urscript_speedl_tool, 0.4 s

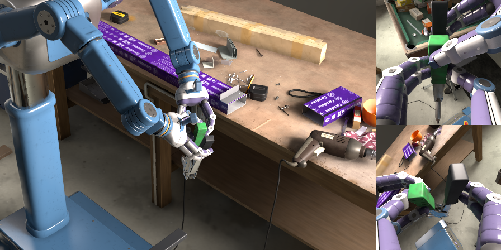R 50 1002 1363, 67 60 45, 19 45 -88, 74, tips 0 -51 145, 12 39 147, -12 41 147. L 40 1018 1409, 17 64 -75, -97 -5 -25, 19, tips 0 19 145, 12 -18 146, -12 -17 146. Camera 1292, 1 57 82, 100 -1 0

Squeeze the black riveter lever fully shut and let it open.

speedl(in_tool([-0.008, 0.025, 0.003, 0.07, 0.00, 0.11]), a=5) # right
rq_move(0) # right
set_thumb([0.000, -0.085, -0.003]) # right
set_index([0.000, 0.112, -0.006]) # right
set_middle([0.000, 0.105, -0.007]) # right
speedl(in_tool([0.000, 0.000, 0.000, 0.00, 0.00, 0.00]), a=5) # left
rq_move(246) # left
set_thumb([0.000, 0.000, 0.000]) # left
set_index([0.000, 0.000, 0.000]) # left
set_middle([0.000, 0.000, 0.000]) # left
